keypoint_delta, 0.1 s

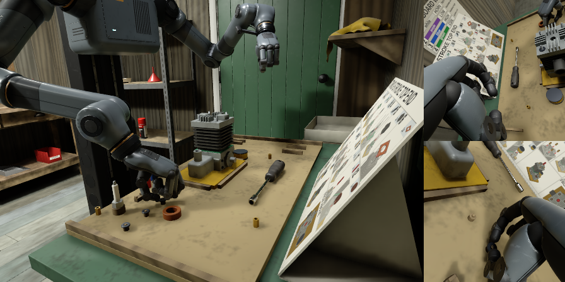R -123 280 527, 0 100 0, 100 0 1, 3, tips 17 31 108, 25 57 110, 6 45 63, -14 43 57. L 174 17 891, 0 100 0, -2 0 100, 10, tips 18 -28 107, 26 -65 109, 6 -44 75, -13 -40 67. Base. Camera 301, -1 26 96, 100 5 0

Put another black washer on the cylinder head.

R501499500504500500495500500t502507497i499494497m500500501r500500500 L500500500500500504500500495t500500500i500500500m500500500r500501500 B500500500
